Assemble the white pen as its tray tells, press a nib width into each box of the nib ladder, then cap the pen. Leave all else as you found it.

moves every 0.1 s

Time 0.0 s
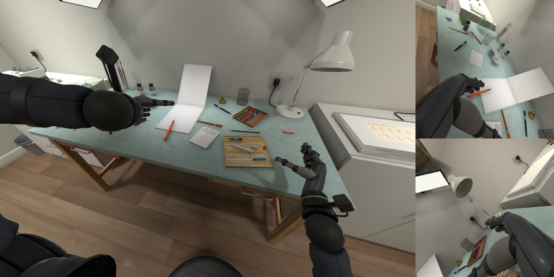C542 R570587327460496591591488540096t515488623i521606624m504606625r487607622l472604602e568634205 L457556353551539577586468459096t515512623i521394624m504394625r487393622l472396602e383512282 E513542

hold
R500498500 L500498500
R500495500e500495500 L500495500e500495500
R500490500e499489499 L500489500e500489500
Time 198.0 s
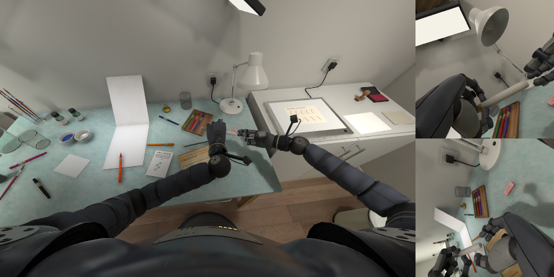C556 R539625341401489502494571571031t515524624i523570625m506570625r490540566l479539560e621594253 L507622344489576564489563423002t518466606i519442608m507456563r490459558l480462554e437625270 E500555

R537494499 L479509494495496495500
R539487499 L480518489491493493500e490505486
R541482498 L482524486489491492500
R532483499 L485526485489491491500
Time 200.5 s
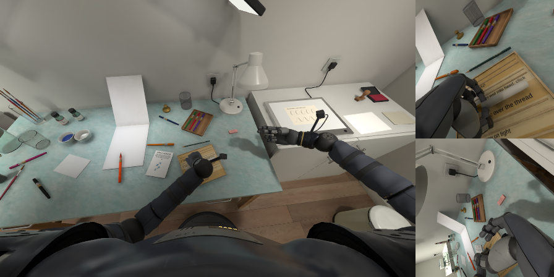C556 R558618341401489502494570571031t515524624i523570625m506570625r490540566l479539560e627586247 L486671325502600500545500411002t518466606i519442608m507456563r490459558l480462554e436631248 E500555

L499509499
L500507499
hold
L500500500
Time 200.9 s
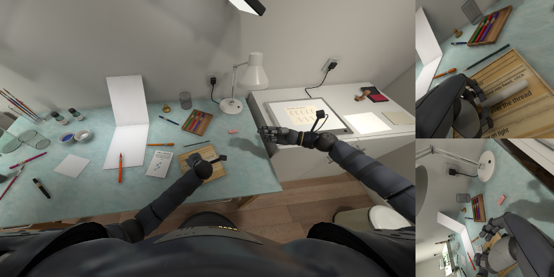C556 R558618341401489502494570571031t515524624i523570625m506570625r490540566l479539560e627586247 L486673324502600501545500411002t518466606i519442608m507456563r490459558l480462554e436631248 E500555

hold
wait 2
Lt501494497i501507496l499500500
Lt500498499i500502499l500500501
Lt500501500i500499500l501500500
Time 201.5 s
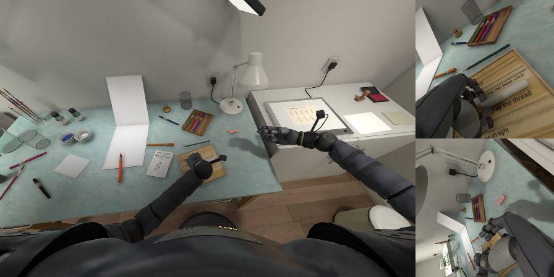C556 R558618341401489502494570571031t515524624i523570625m506570625r490540566l479539560e627586247 L486673324502600501545500411002t518466606i519442608m507456563r490459557l479462554e436631248 E500555

Lt500503500i500498500l501500500
Lt500504500i500498499
Lt500504500i500496499
Lt500505500i499494500m500501505r500500502l500500503
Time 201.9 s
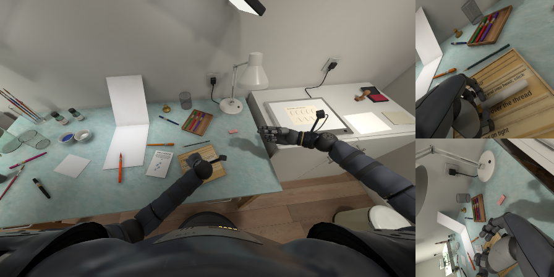C556 R558618341401489502494570571031t515524624i523570625m506570625r490540566l479539560e627586247 L486673324502600501545500411007t518469606i519439608m507456563r490459557l479462554e436631248 E500555

Lt499503500m500500506r500501506
Li498497500m500500506
Li499499500m499500506l500500501
Lm499500505r500500502l500500501
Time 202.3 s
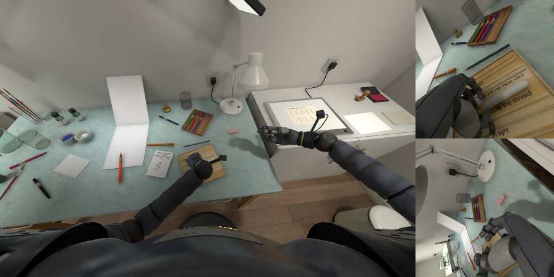C556 R558618341401489502494570571031t515524624i523570625m506570625r490540566l479539560e627586247 L486673324502600501545500411013t517473606i517434608m507457570r491460563l479462557e436631248 E500555

Lr500500502
Ll500499501
Lr499500502
L500499500m500500501l500499501
L500494500
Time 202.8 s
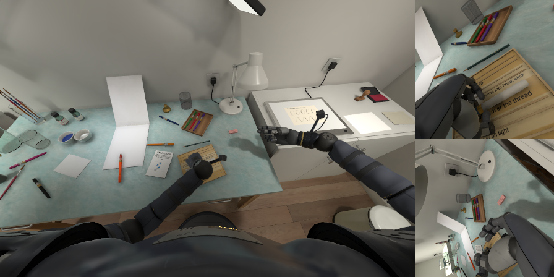C556 R558618341401489502494570571031t515524624i523570625m506570625r490540566l479539560e627586247 L486673324502600501545500411013t517473606i518433608m506457574r490460566l478461559e436631248 E500555

L500487500e498500504
L497482497501500499500e494500501
L493478492504500498500e489500494
L488471485508500497500
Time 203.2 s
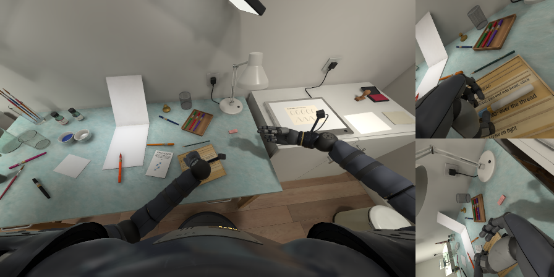C556 R558618341401489502494571571031t515524624i523570625m506570625r490540566l479539560e627586247 L484664322504600505545503411013t517473606i518433608m506457574r490460566l478461559e433631247 E500555

L484466479511500495500
L482464477512500494500
L481463477512500494500
L481463477512500493500e468491474
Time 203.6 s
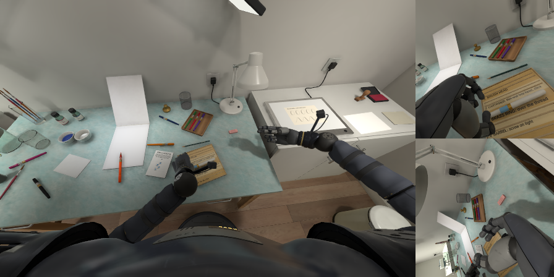C556 R558618341401489502494570571031t515524624i523570625m506570625r490540566l479539560e628586247 L477648313513597522546514412013t517473606i518433608m506457574r490460566l478461559e422630236 E500555

L483466478512500494500e469489476
L489479486507500496500
hold
hold
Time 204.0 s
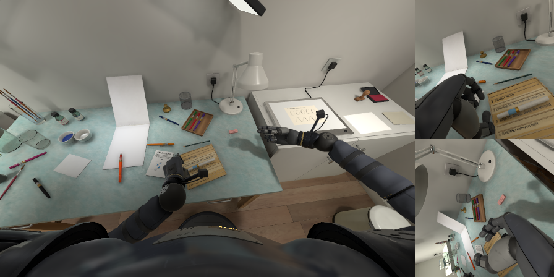C556 R558618341401489502494570571031t515524624i523570625m506570625r490540566l479539560e628586247 L473641309517594530547519414013t517473606i518433608m506457574r490460566l478461559e413627229 E500555

hold
hold
hold
hold
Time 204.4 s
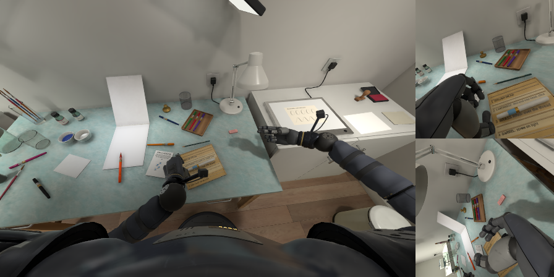C556 R558618341401489502494570571031t515524624i523570625m506570625r490540566l479539560e628586247 L473641309517594530547519414013t517473606i518433608m506457574r490460566l478461559e413627229 E500555

hold
L500500500
hold
hold
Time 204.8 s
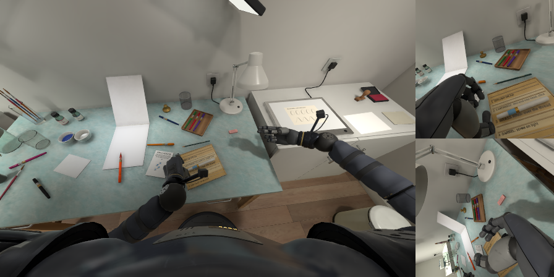C556 R558618341401489502494570571031t515524624i523570625m506570625r490540566l479539560e627586247 L473641309517594530547519414013t517473606i518433608m506457574r490460566l478461559e413627229 E500555

hold
hold
hold
hold
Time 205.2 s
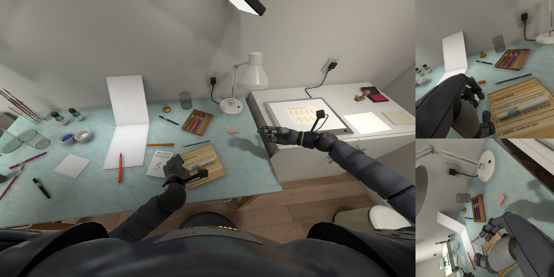C556 R558618341401489502494570571031t515524624i523570625m506570625r490540566l479539560e628586247 L473641309517594530547519414013t517473606i518433608m506457574r490460566l478461559e413627229 E500555

done
